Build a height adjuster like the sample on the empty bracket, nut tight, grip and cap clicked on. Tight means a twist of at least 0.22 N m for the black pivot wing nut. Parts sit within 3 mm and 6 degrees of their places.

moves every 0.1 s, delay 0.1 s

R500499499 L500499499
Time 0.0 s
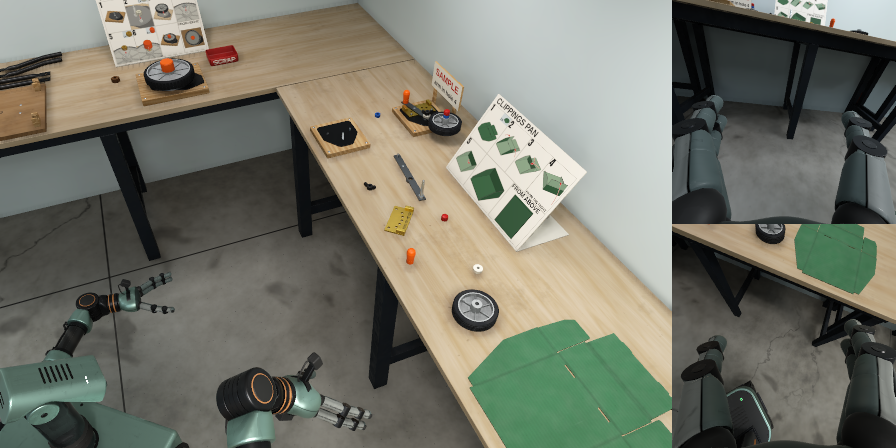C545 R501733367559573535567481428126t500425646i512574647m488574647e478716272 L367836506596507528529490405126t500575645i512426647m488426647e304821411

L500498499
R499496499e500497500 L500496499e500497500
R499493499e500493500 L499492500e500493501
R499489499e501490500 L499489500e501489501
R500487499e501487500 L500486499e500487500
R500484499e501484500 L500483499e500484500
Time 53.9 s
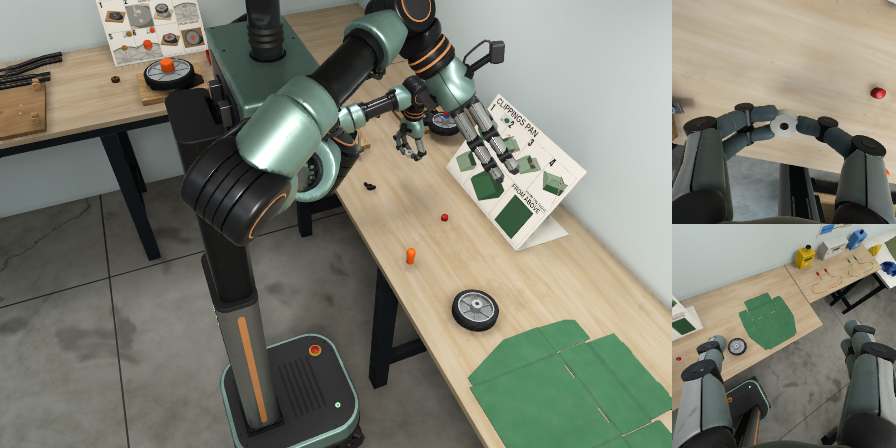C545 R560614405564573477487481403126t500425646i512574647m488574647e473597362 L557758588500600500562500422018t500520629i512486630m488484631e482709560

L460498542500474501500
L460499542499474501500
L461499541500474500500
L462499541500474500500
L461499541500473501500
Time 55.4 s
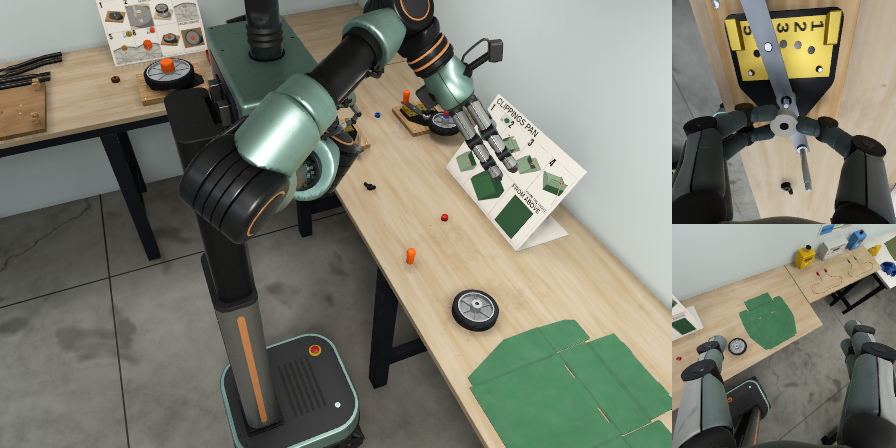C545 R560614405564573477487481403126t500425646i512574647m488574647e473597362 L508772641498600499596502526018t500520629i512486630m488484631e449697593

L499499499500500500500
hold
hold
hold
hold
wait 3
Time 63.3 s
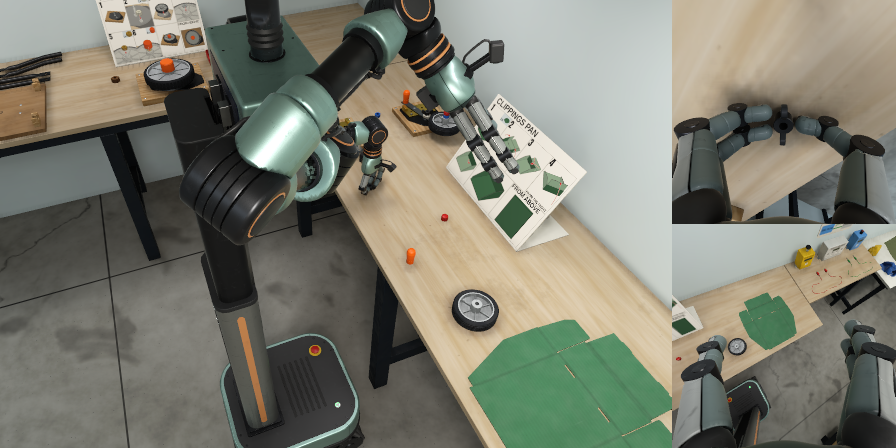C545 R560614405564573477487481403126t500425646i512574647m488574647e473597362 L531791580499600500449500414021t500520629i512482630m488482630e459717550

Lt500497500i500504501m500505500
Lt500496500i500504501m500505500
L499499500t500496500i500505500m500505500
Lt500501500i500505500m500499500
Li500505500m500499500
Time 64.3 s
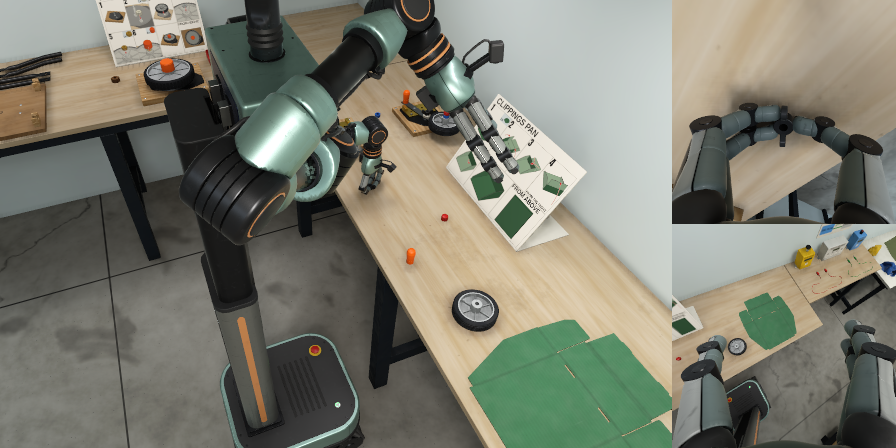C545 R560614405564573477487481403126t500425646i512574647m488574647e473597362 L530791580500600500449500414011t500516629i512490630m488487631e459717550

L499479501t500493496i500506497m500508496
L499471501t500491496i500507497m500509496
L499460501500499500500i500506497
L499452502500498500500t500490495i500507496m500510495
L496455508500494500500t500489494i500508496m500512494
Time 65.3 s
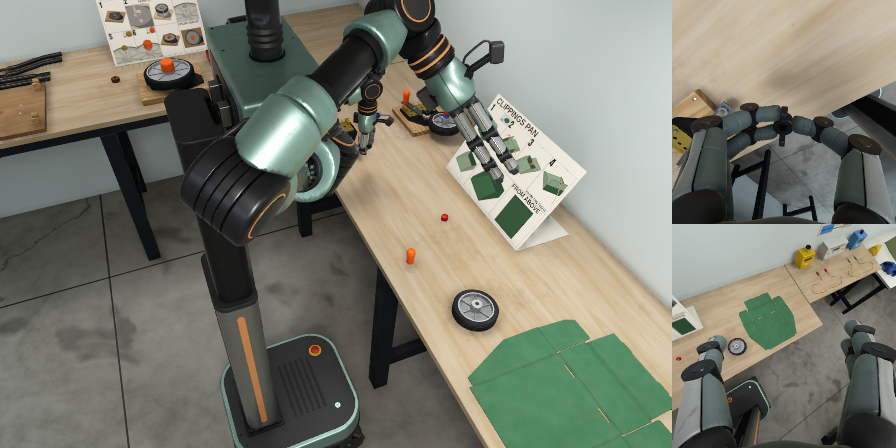C545 R560614405564573477487481403126t500425646i512574647m488574647e473597362 L524759598500600500490500401010t500516629i512491630m488487631e450710573

L480499552500464500500
L480499553500463500500t500489494i500508496m500512493
L480499553500463500500t500487492i500509495m500513492
L481500551500463500500
L483506547501467500500m500514492
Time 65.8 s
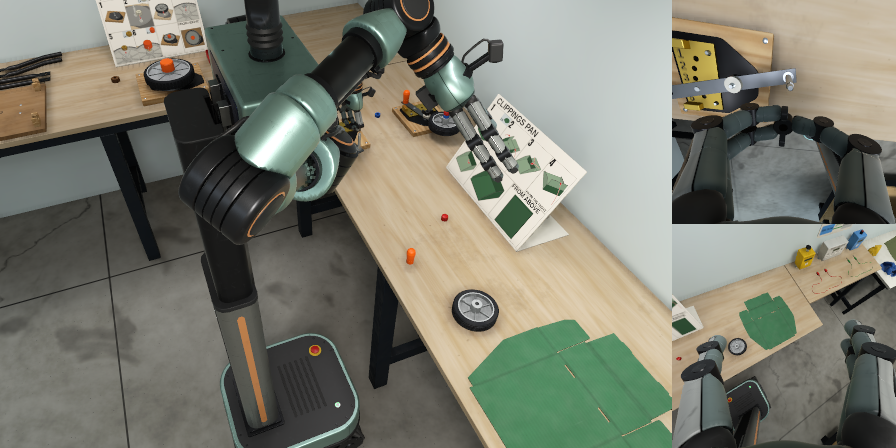C545 R560614405564573477487481403126t500425646i512574647m488574647e473597362 L514759626500600499555499416010t500516629i512491630m488487631e443697592

L484513544501470500500
L487523532501477500500
L491530521501484500500
L496529509501492500500
L498523502
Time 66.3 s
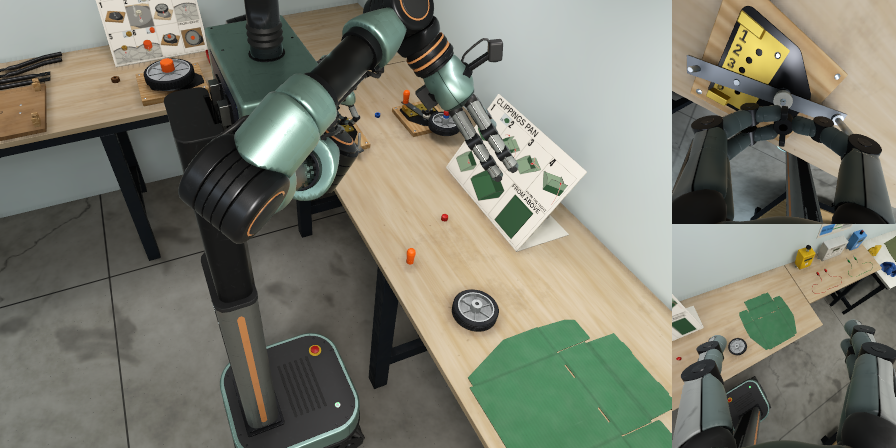C545 R560614405564573477487481403126t500425646i512574647m488574647e473597362 L509770642500600499582500443010t500516629i512491630m488487631e447695594

L499513499
Lt500488493i500508496m500513492
Lt500491495i500506497m500511494
hold
hold
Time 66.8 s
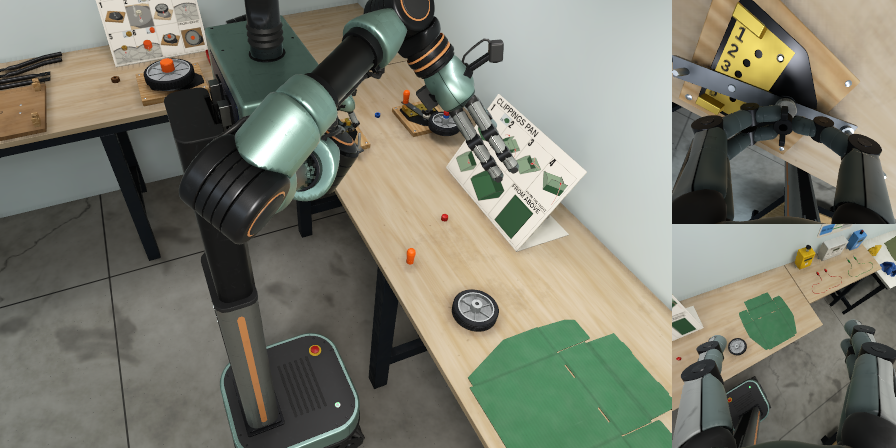C545 R560614405564573477487481403126t500425646i512574647m488574647e473597362 L508775643500600500582500443010t500516629i512491630m488487631e450697592

hold
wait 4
L500501499
L501503499
L501504499
L500503500
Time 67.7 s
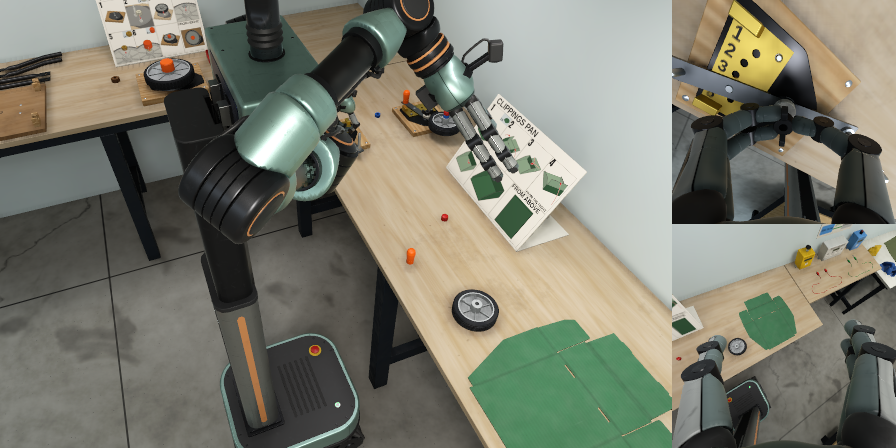C545 R560614405564573477487481403126t500425646i512574647m488574647e473597362 L509777642500600500582500443010t500516629i512491630m488487631e451698592

L500503500
L500504500
L499504499
L499504499
Li500503499m500512493
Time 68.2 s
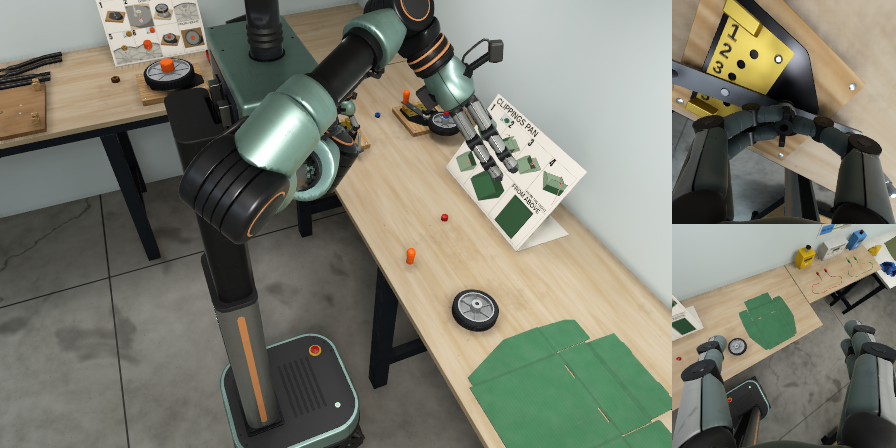C545 R560614405564573477487481403126t500425646i512574647m488574647e473597362 L509779643500600500582500443010t500516629i512492630m488487631e453698591

L499499500t500489494i500504498m500513492
Li500505498
Lt500488493
hold
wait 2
L500499499500521500500t500490494i500503498m500512492
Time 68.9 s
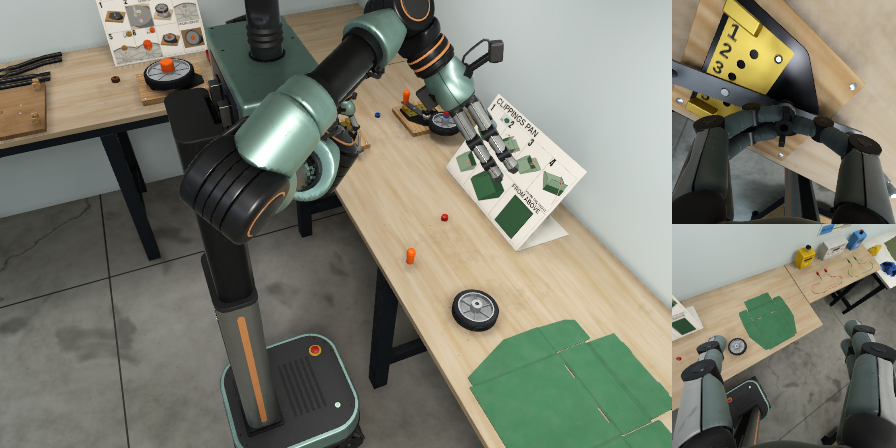C545 R560614405564573477487481403126t500425646i512574647m488574647e473597362 L509779643499600500582500443010t500516629i512492630m488487631e453698591

L500499499500542500500
L499499499500549499500i500504498
L499499500500551499500
L499499500500550500500
L499499500500550500500t500488493i500505498m500513492
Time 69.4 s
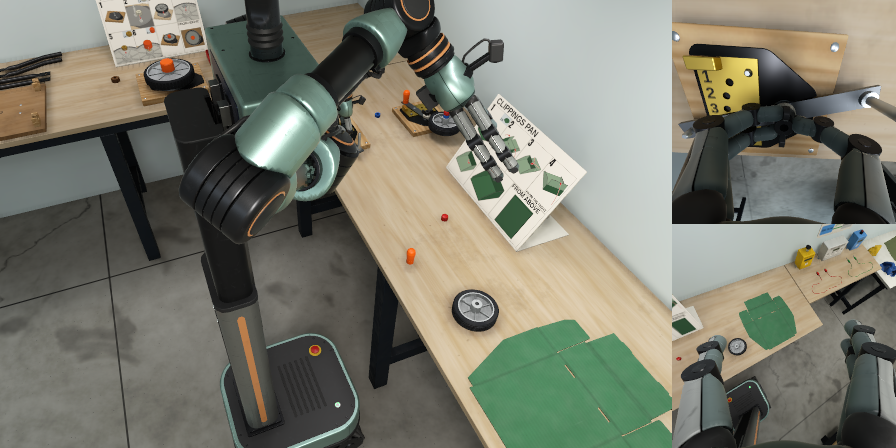C545 R560614405564573477487481403126t500425646i512574647m488574647e473597362 L509779642500600500528500404010t500516629i512492630m488487631e452698591

L499499501500549500500t500486492i500506497m500515491
L499499501500550500500t500485491i500507496m500516490
L499499502500550500500
L499499502500551500500
L499499502500550500500
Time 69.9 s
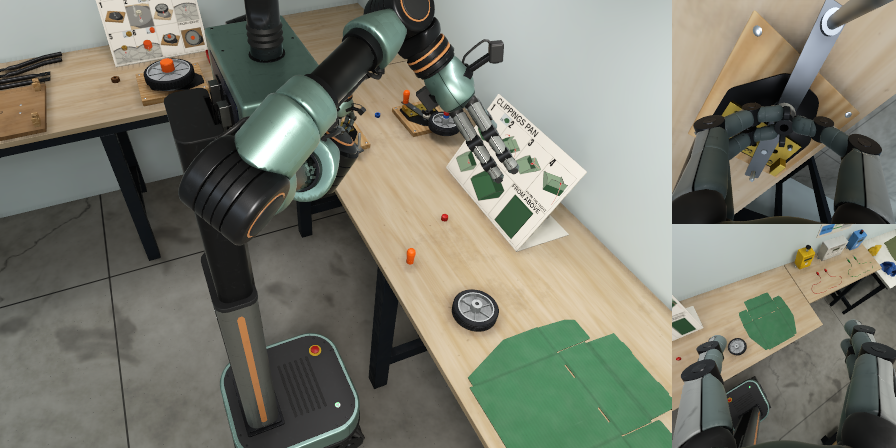C545 R560614405564573477487481403126t500425646i512574647m488574647e473597362 L509779642500600500432500427009t500516629i512492630m488487631e452698591

L499499503500547500500
L499497503500529500500
L500496503
hold
L500496503500500499500
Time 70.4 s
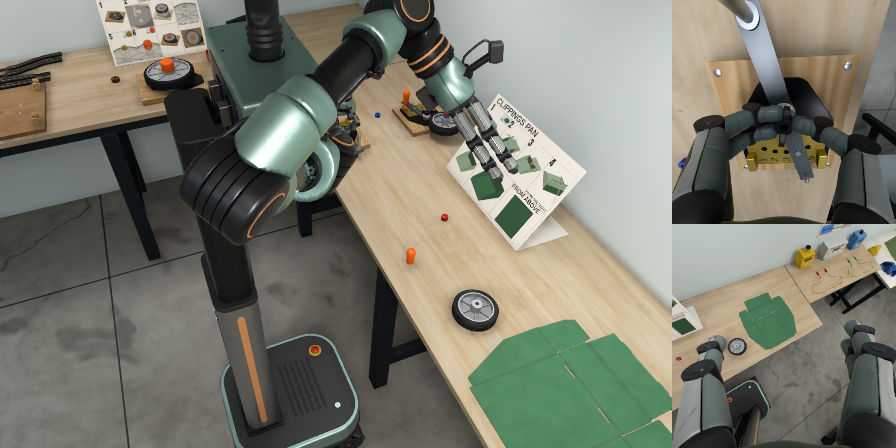C545 R560614405564573477487481403126t500425646i512574647m488574647e473597362 L509779642499600500404499473009t500516630i512492630m488487631e452698591

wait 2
Lt500489493i500505497m500512492
L499497503t500496498i500502499m500505498
L500496503t500501500i500499500m500499500
L501495504t500502500i500498500m500498500
L502495504t500503500i500497500m500496500
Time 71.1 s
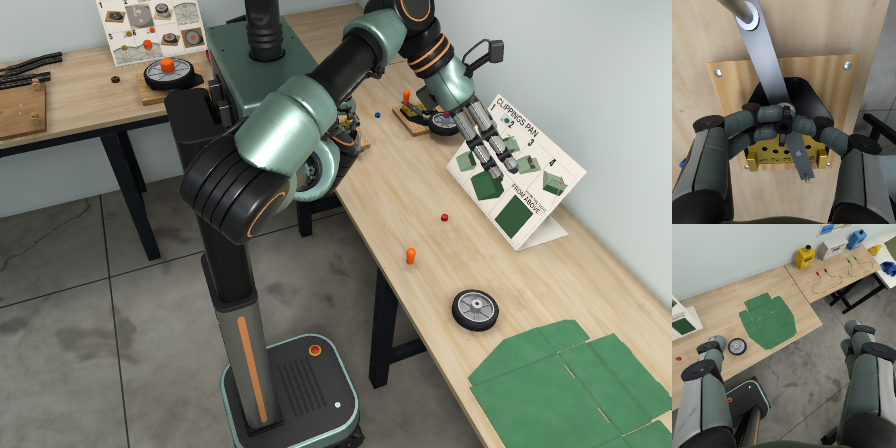C545 R560614405564573477487481403126t500425646i512574647m488574647e473597362 L509778642500600500403500474012t500517630i512491631m488486631e452698591

L504495504t500503499i500496500m500495500
L505494504t500510499i500487499m500489500
L506493503t500518501i500477502m500482503
L506493502t500523508i500472513m500476514
L506494501t500516512m500483512
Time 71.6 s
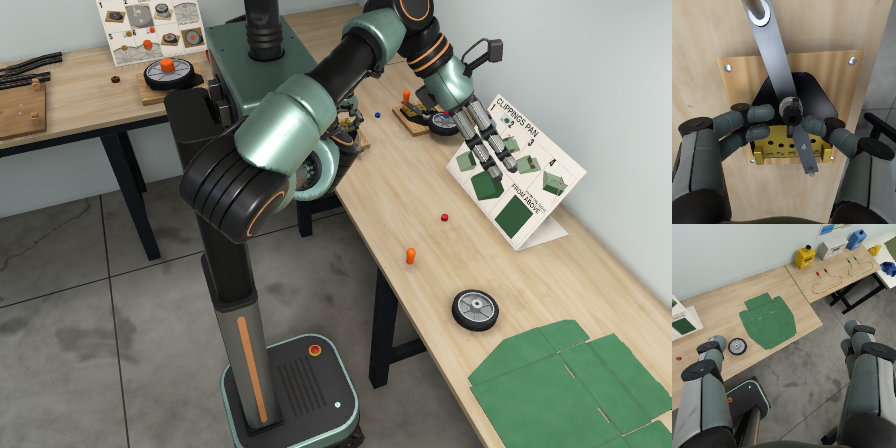C545 R560614405564573477487481403126t500425646i512574647m488574647e473597362 L511776644500600500404500474044t500533632i512474632m488471633e454697592

L505494501t500506509
L505495503t500498504
L506497514t500499502
L509498522t500498499
L518499517t500500499
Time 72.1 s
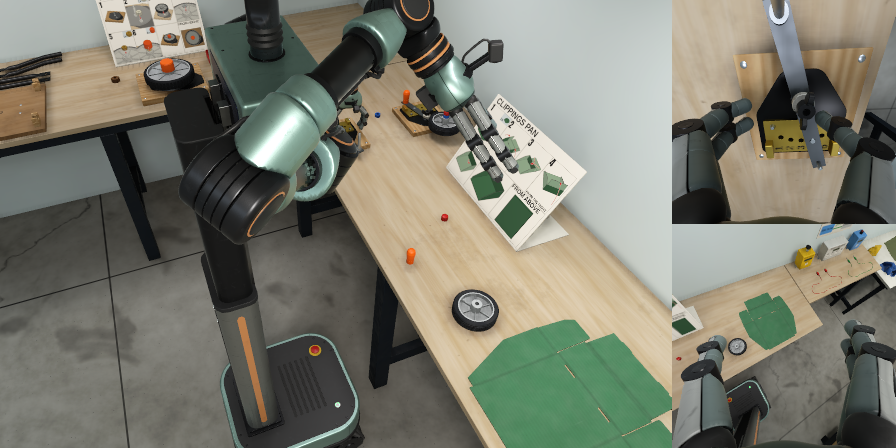C545 R560614405564573477487481403126t500425646i512574647m488574647e473597362 L515774648500600500404500473069t500544643i512458643m488458644e463695594

L526499505
L525499489t500498500
L516499477t500497500
L499499473t500496500
L483499477
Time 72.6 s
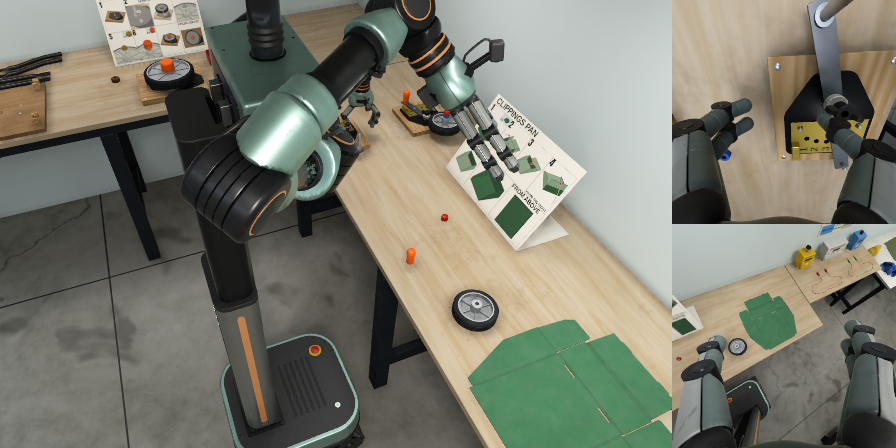C545 R560614406564573477487481403126t500425646i512574647m488574647e473597362 L525774647500600500404500474070t500545643i512458643m488458644e471695592

L473499490
L472500505
L480500520500500501500t500504501
L491501531t500507501
L509502528t500505501
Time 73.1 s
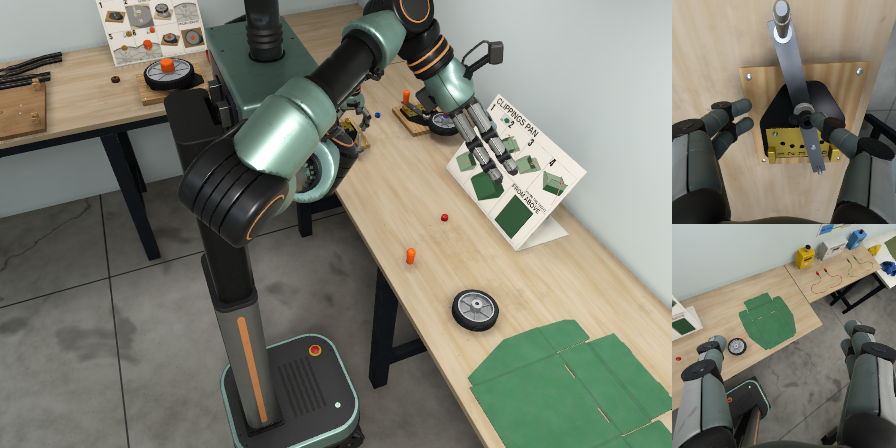C545 R559614404564573477487481403126t500425646i512574647m488574647e473597362 L515773643500600500404500473065t500540642i512458643m488458644e458697592

L522502518
L527500500
L523498484
L509498474t500497500
L493498471t500496500
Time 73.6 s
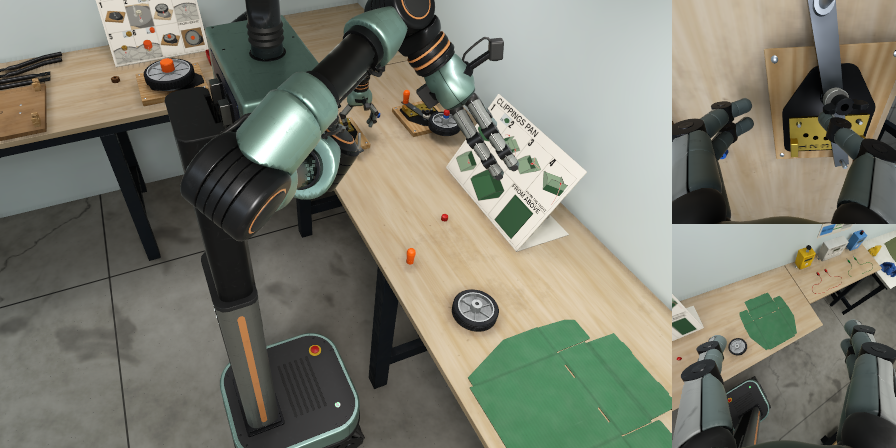C545 R560614406564573477487481403126t500425646i512574647m488574647e473597362 L525775647499600500404499474072t500546643i512458643m488458644e470695591

L478499481t500497500
L471500495
L475500513
L484500526t500505500
L501501531t500504500
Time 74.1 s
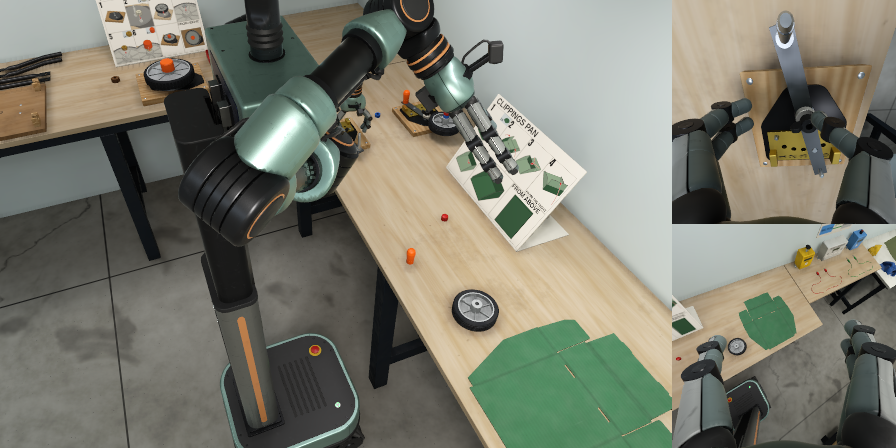C545 R559614404564573477487481403126t500425646i512574647m488574647e473597362 L515774643499600500404499473067t500541643i512458643m488458644e459697592

L517501525t500502500
L526499509
L526499492t500498500
L516499478
L502498471t500496499
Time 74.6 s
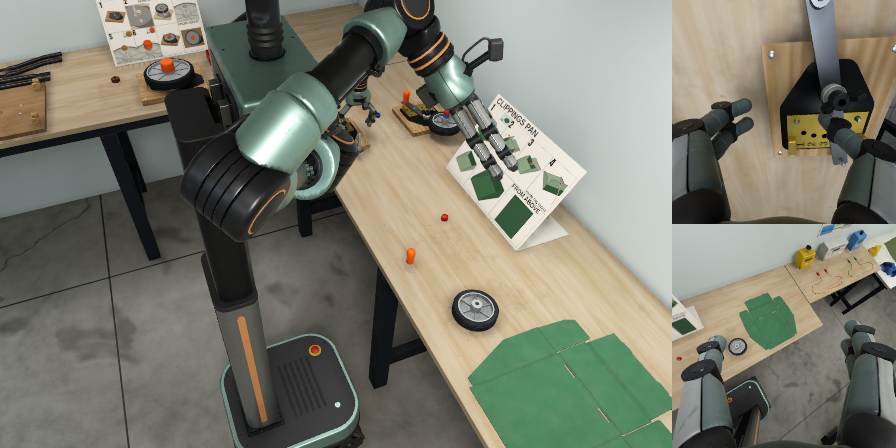C545 R560614406564573477487481403126t500425646i512574647m488574647e473597362 L524775649499600500404499474072t500547643i512458643m488458644e472694592

L486499475t500496499
L474499487t500498500
L472500504
L477500518
L491501529t500504500
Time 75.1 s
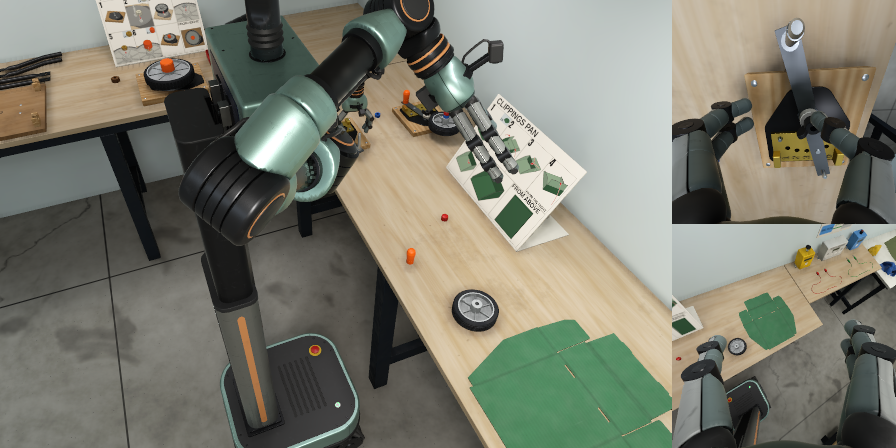C545 R559614404564573477487481403126t500425646i512574647m488574647e473597362 L516774642500600500404500473064t500539642i512458643m488458644e458697592

L508502530t500504500
L521501519t500502500
L527500502
L522499486t500497500
L511498475t500496500
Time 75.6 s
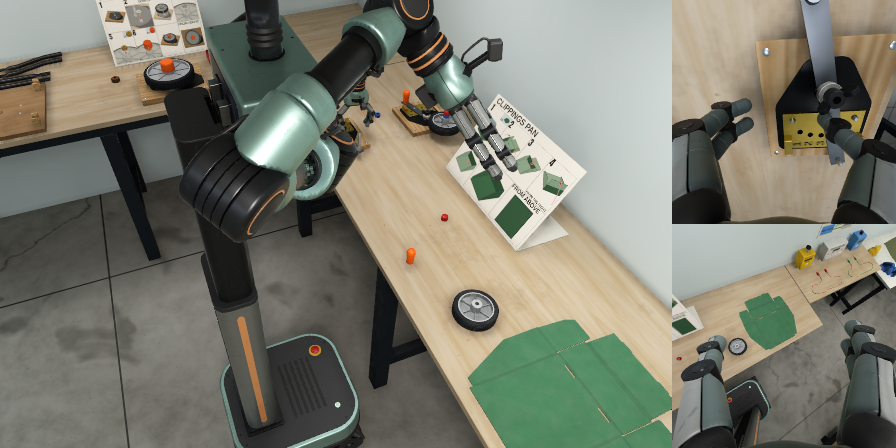C545 R560614406564573477487481403126t500425646i512574647m488574647e473597362 L523775650499600499404499473071t500546642i512458643m488458644e472694593

L494498473
L480499478t500497501
L472499495
L473500510
L484501524t500504500
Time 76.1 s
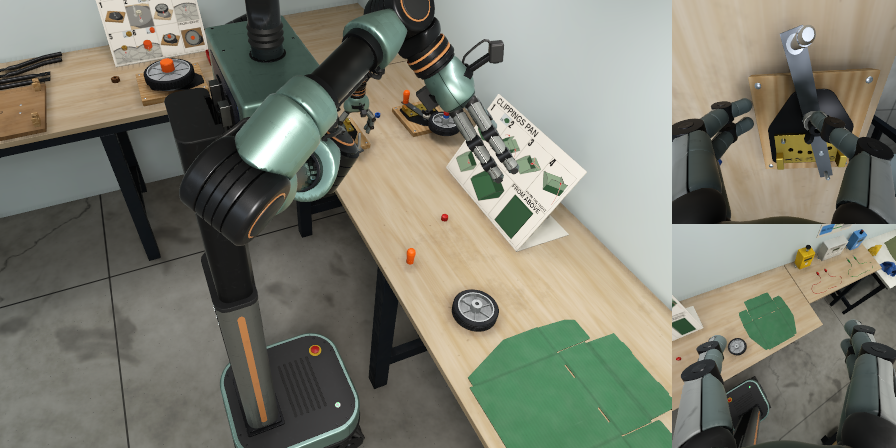C545 R560614405564573477487481403126t500425646i512574647m488574647e473597362 L517775641500600500404500474062t500537643i512458643m488458644e458698591

L498501532t500505500
L515501526t500503500
L526500514
L526499494t500498500
L520498479
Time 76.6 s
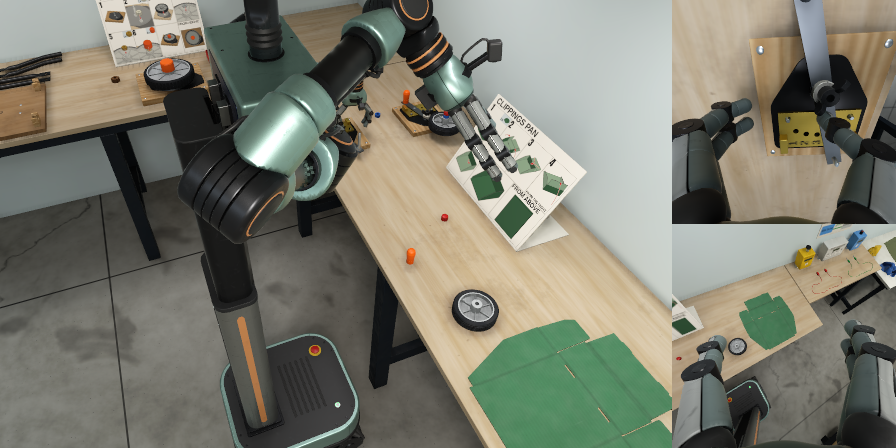C545 R560614406564573477487481403126t500425646i512574647m488574647e473597362 L520776651499600499404499473071t500545643i512458643m488458644e471693594

L503498473t500496500
L489497474t500495497i500505494m500504494
L485491482t500492493i500513487m500512487
L488485492t500490487m500512488
L480488503t500492490i500509493m500510493
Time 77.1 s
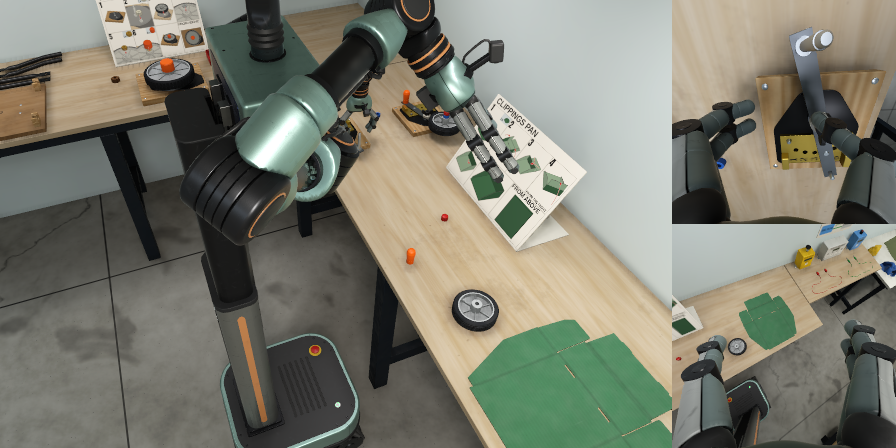C545 R559614405564573477487481403126t500425646i512574647m488574647e473597362 L521773640500600500403500474052t500536638i512468635m488467635e460699590

L471495508t500495494i500502498m500502498
L473502508i500503499m500503499
L480506506t500499501i500501500m500501500
L490505502t500504505i500505499m500505499
L497501500t500498500i500501500m500501500
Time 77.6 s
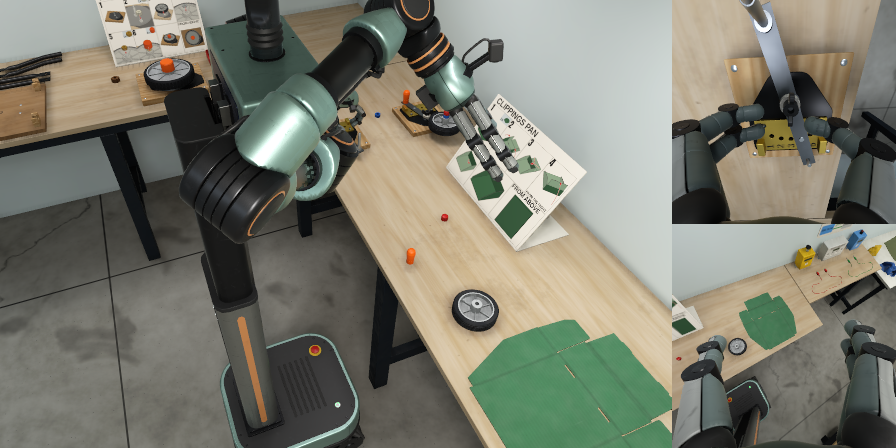C545 R560614405564573477487481403126t500425646i512574647m488574647e473597362 L510772643500600500404500474039t500529630i512473630m488473631e451697593

hold
hold
L499499499500479500500
L499499499500458500500
L499499500500451500500
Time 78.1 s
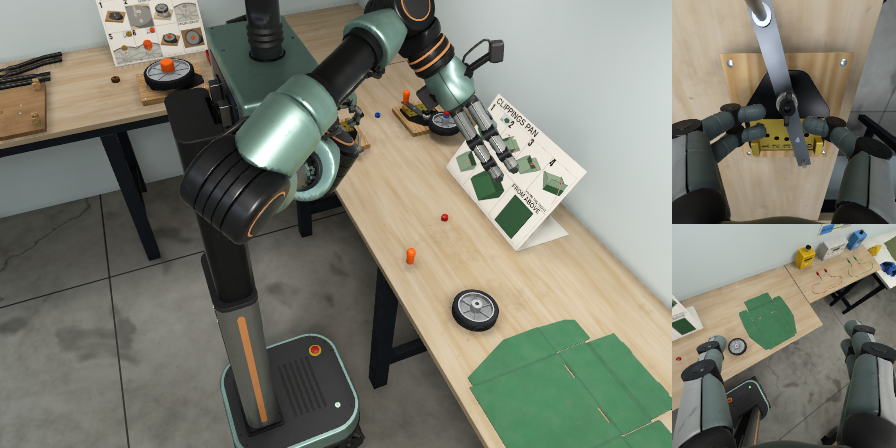C545 R560614405564573477487481403126t500425646i512574647m488574647e473597362 L509773643500600500412499453036t500527630i512474630m488474631e450697593

L499499500500451500500
L500499499501450500500
L500499499501449500500
L499499499500450500500
L499499499500451500500
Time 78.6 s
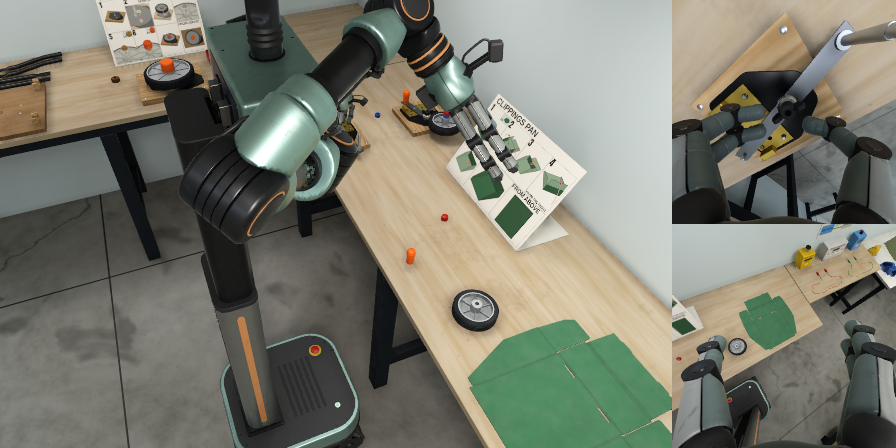C545 R560614405564573477487481403126t500425646i512574647m488574647e473597362 L509773643500600500485500401036t500527630i512474630m488474631e450697593

L499499500500449500500
L499499500500451500500
L499499500501451500500
L500499499501449500500
L500499499500449500500
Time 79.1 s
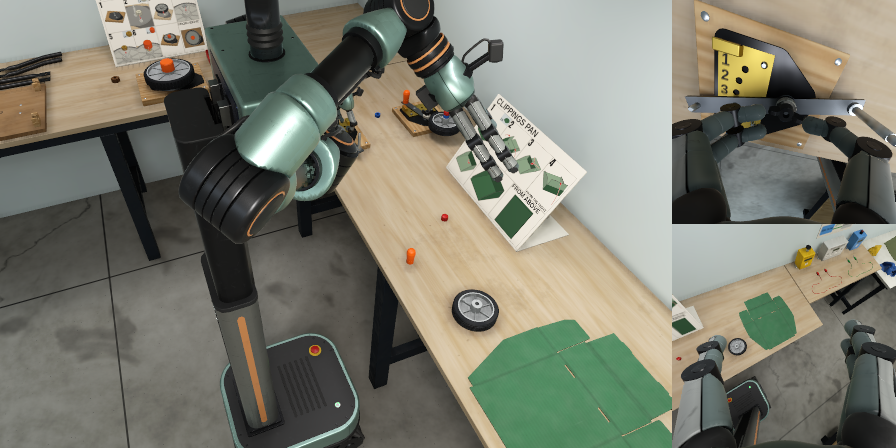C545 R560614405564573477487481403126t500425646i512574647m488574647e473597362 L509773643499600500564500423036t500527630i512474630m488474631e451696593

L499499499500451500500
L499499499500450500500
L499500499501452500500
L499503499501466500500
L499506498500482500500
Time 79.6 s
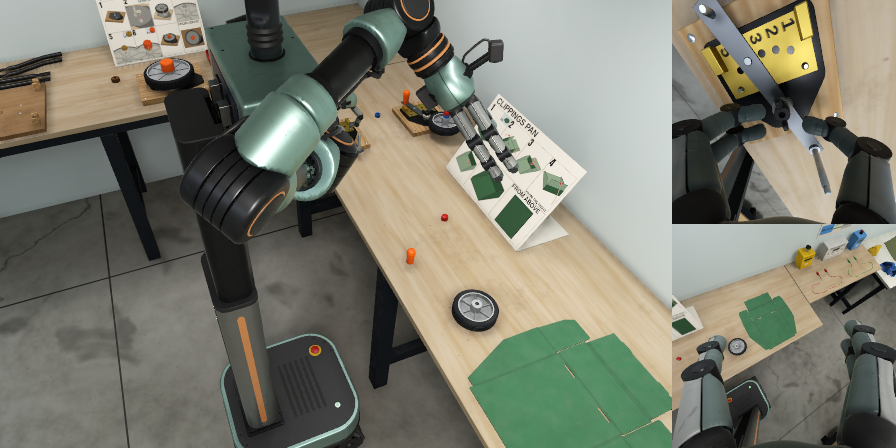C545 R560614405564573477487481403126t500425646i512574647m488574647e473597362 L509773643500600500599500512036t500527630i512474630m488474631e450697593

L499507497500490500500
L499507497500492500500t500497500i500504500m500504500
L499508498500495500500t500496500i500505500m500505500
L499508499t500496500m500505500
L499507499t500497500i500505500m500505500
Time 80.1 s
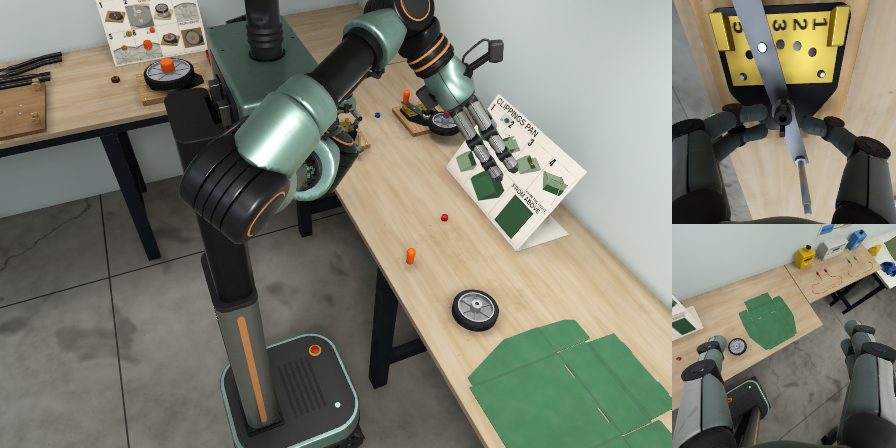C545 R560614405564573477487481403126t500425646i512574647m488574647e473597362 L509778642500600500596501529030t500524630i512478630m488478631e452698591

L500506499t500497500i500505500m500505500
Lt500497499i500505500m500505500
L499500500t500497499i500505500m500505500
Lt500496500i500505500m500505500
Lt500496500i500505500m500505500
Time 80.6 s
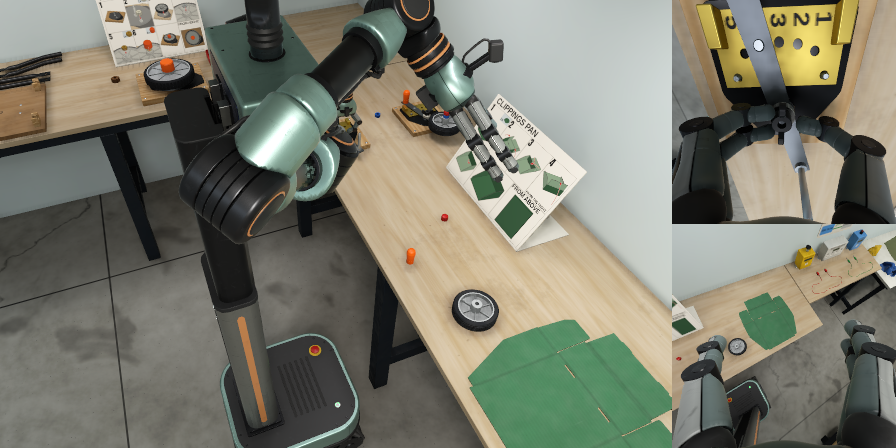C545 R560614405564573477487481403126t500425646i512574647m488574647e473597362 L509780642500600500596500528019t500520629i512484630m488484631e453699591

Lt500496500i500505500m500501500
Lt500496500i500499500m500499500
Lt500498498i500502498m500503498
L500500500500502500500t500493495i500507496m500508496
L499499499500518500500t500489493i500511494m500512494
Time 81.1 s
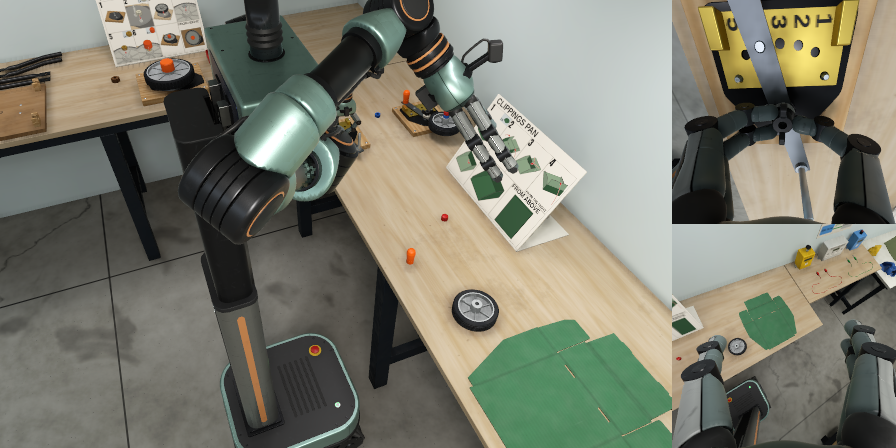C545 R560614405564573477487481403126t500425646i512574647m488574647e473597362 L509780642500600500596501528013t500516629i512486630m488486631e453699591

L500499500500535499500t500488493i500512494m500512494
L500499500500542499500t500489493
L500499500500544500500t500491494i500510495m500509495
L500499500500544500500t500490494i500511495m500510495
L501499500500544499500t500491494i500510495m500509495
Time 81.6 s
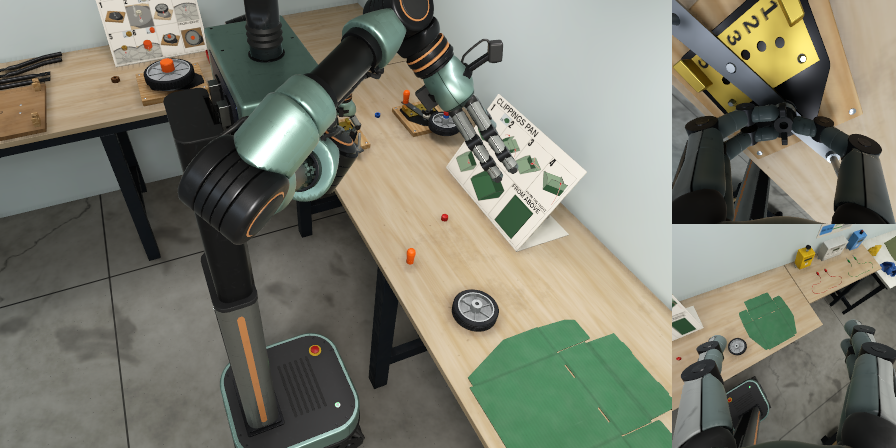C545 R560614405564573477487481403126t500425646i512574647m488574647e473597362 L509780642499600500596501470011t500516629i512487630m488488630e453699591

L501499500500544499500t500490494i500511495m500510495
L501498500500544499500t500488493i500512494m500511494
L501498500500544500500t500488492i500512493
L501499500500544500500m500511493
L501499500500544499500
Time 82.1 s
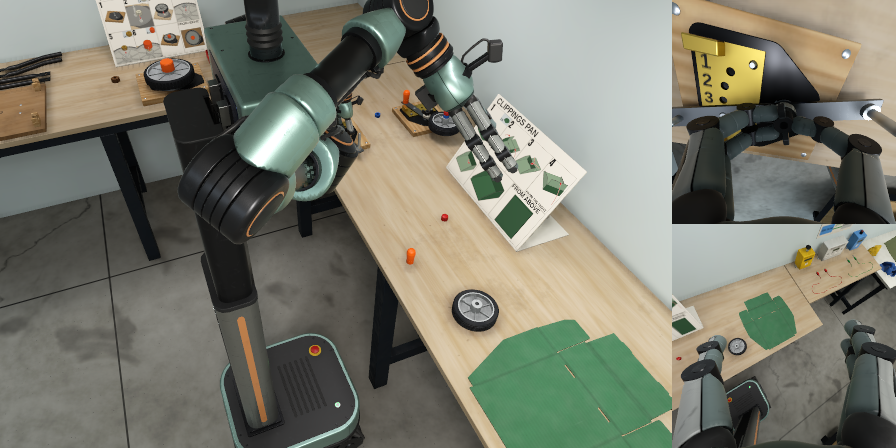C545 R559614405564573477487481403126t500425646i512574647m488574647e473597362 L509780642499600500544500410011t500516629i512488630m488488631e453699591

L501498500499543499500
L501498500499544500500
L501498500500542500500
L501498499500526499500
L502498499
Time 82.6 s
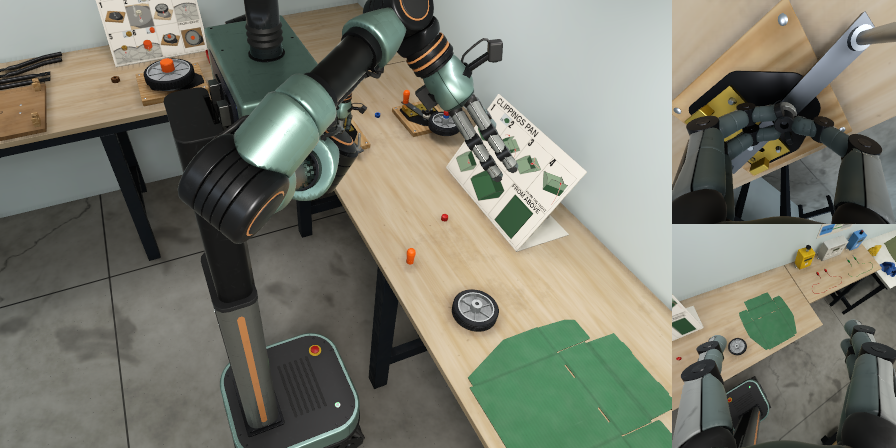C545 R560614405564573477487481403126t500425646i512574647m488574647e473597362 L508780642499600500466500406010t500516629i512487630m488490630e453699591

L502498499500502500500
hold
hold
L502497499t500490494i500510495m500507496
Lt500497499i500504499m500502499
Lt500501500i500499500m500499500
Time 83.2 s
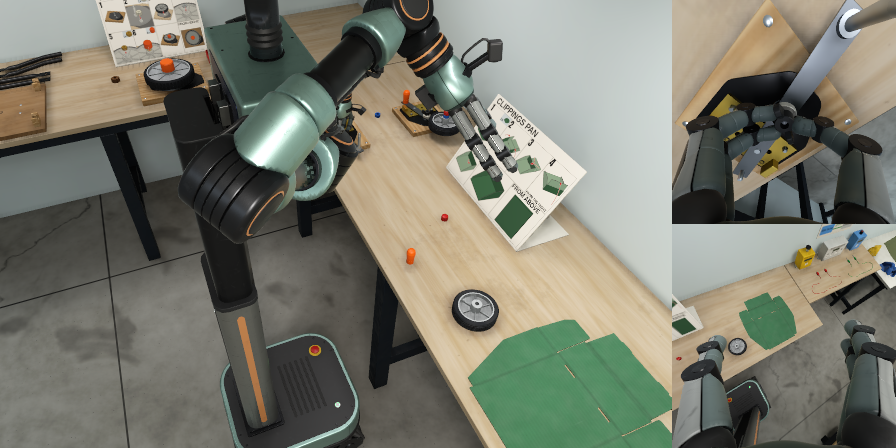C545 R559614405564573477487481403126t500425646i512574647m488574647e473597362 L508780642499600500458500409011t500516629i512487630m488490630e453699591

Lt500502500i500498500m500497500
L501497499t500503499i500497499m500496499
Lt500504500i500496500m500495500
L499498499t500511499i500488499m500486500
L499495499t500503500i500496500m500494501
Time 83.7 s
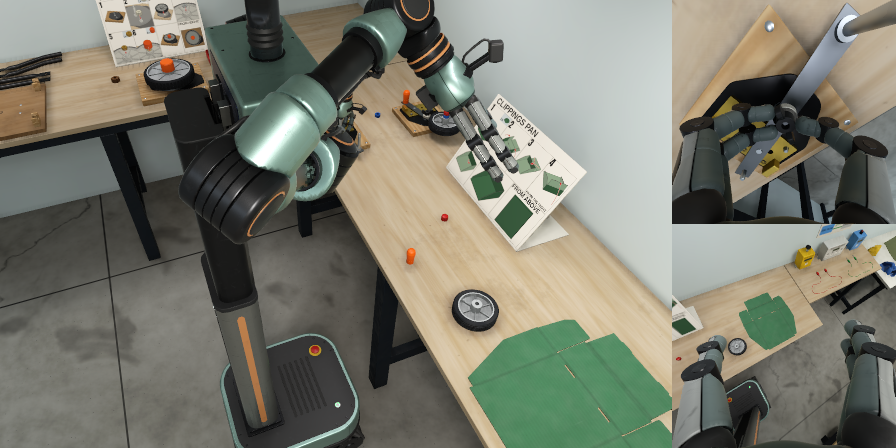C545 R560614405564573477487481403126t500425646i512574647m488574647e473597362 L509780642500600500457500410020t500521629i512483630m488485630e453698591

L499486499t500508501i500491500m500489500
L500475498t500510505i500486507m500484507
L503466494t500515512i500482515m500481515
L508463488t500522515i500478514m500478514
L515470480t500528511i500473509m500473509
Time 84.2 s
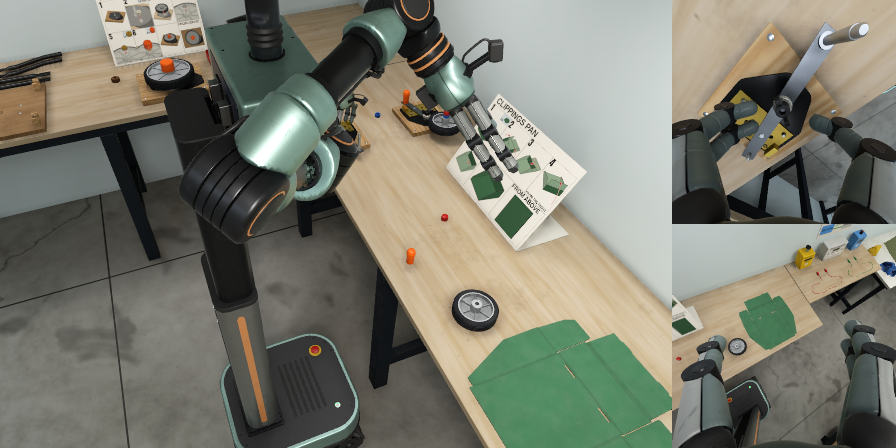C545 R560614405564573477487481403126t500425646i512574647m488574647e473597362 L511766640500600500458500409067t500542641i512458644m488458644e447696594

L522480471t500528505i500476503m500476503
L528489463t500519502i500477501m500477501
L532495460t500512500
L534498458t500507499i500492499m500492499
L533499459
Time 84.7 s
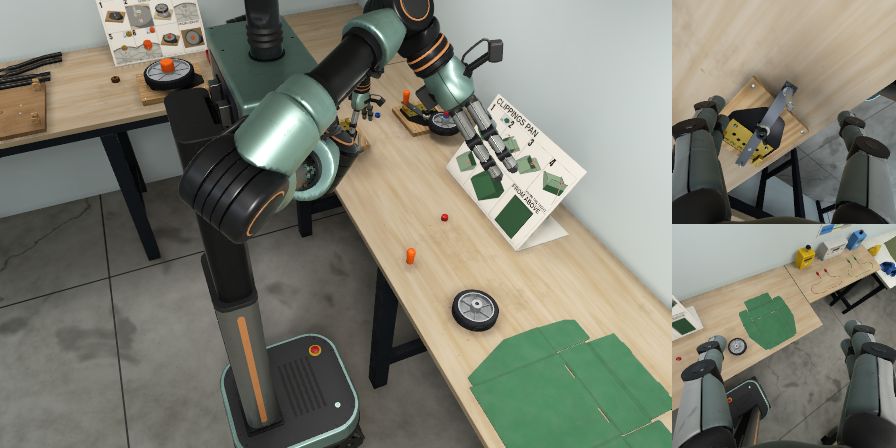C545 R560614405564573477487481403126t500425646i512574647m488574647e473597362 L525760623500600500458500409126t500572646i512427647m488427647e453701587

L532500458
L530502460
L528508464
L521515472
L513518483
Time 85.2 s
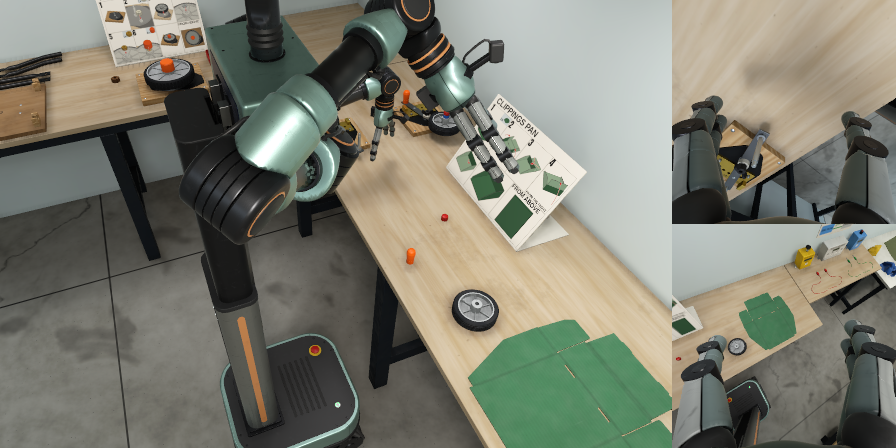C545 R560614405564573477487481403126t500425646i512574647m488574647e473597362 L541763602500600500458500409126t500575645i512426646m488426646e468710570

L505518492
L501511498
hold
hold
hold
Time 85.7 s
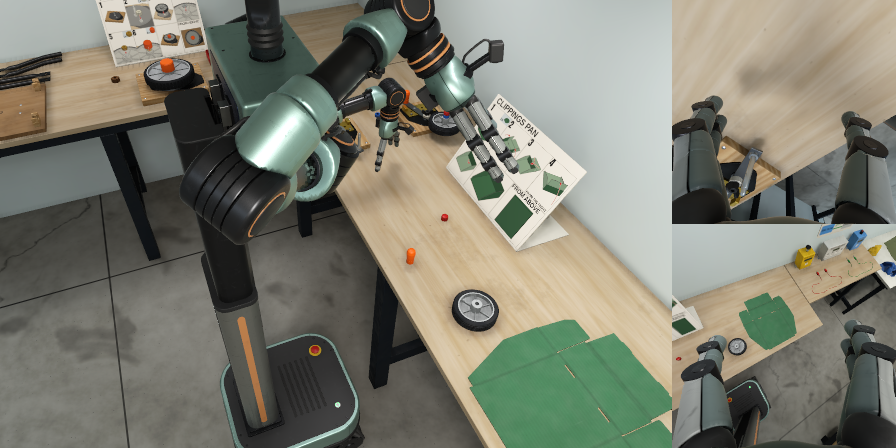C545 R560614405564573477487481403126t500425646i512574647m488574647e473597362 L544769598500600500458500409126t500575645i512426646m488426646e472711565

hold
B498494497
B495483491
B491471485
B487461479
L499496491 B484452475
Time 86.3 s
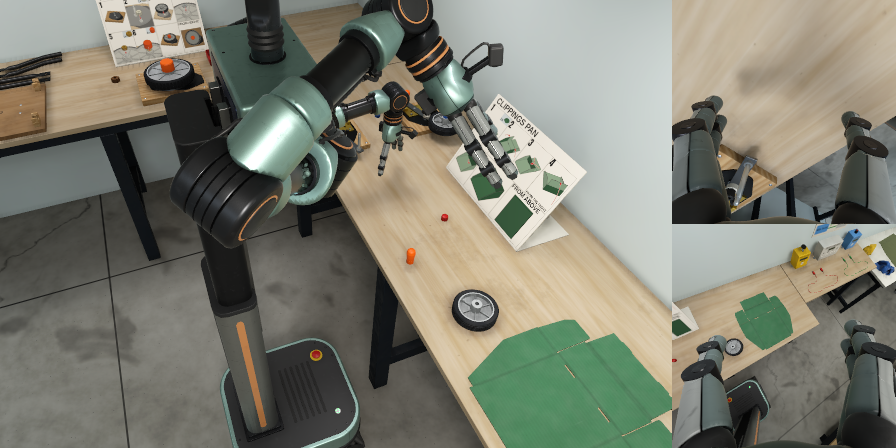C545 R558613399564573475485480403126t500425646i512574647m488574647e470597354 L547770591500600499455499411126t500575645i512426646m488426646e474711558

B481444471
B480441468
L499499501 B480440467
B480441468
B481446471
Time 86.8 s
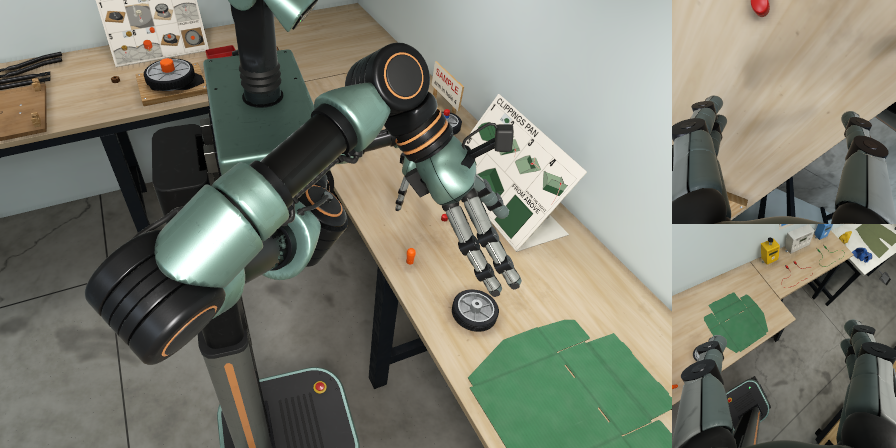C545 R549614352560573469474481405126t500425646i512574647m488574647e457597322 L560769546500600500446500416126t500575645i512426646m488426646e484711524

B483450473
B487458478
B490467482
B493478488
B497491495
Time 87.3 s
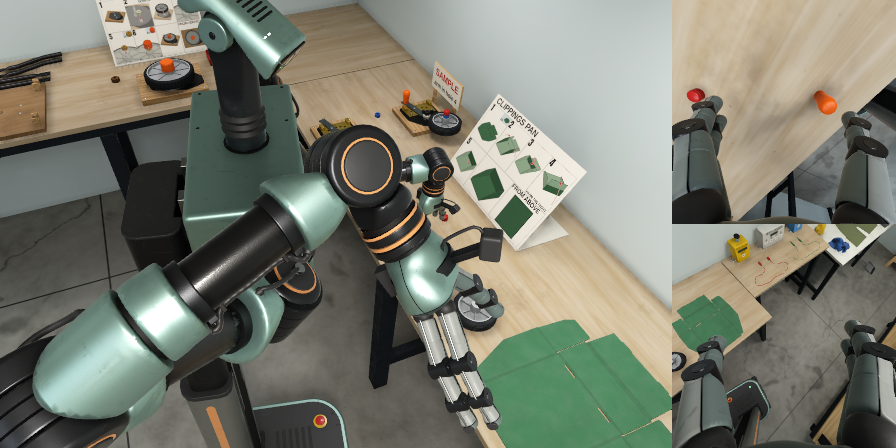C545 R537615315557573463465481408126t500425646i512574647m488574647e442597295 L567769507500600501438500422126t500575645i512426646m488426646e489711492

hold
hold
hold
hold
hold
